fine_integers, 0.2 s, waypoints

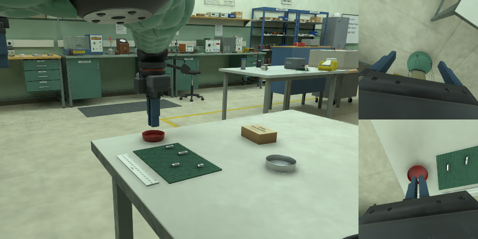R 907 -45 49, 0 0 -100, -20 -98 0, 7. L 617 175 201, 0 0 -100, 0 -100 0, 110. Camera 473 -636 250, 64 72 -26, 75 -66 1
90749,-4532,4905,31225,-3158,-14,666,61710,17518,20143,-31412,0,26,11000

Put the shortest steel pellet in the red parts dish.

90723,-4377,2167,31254,-3092,47,0,61761,17610,20092,-31409,-12,5,11000
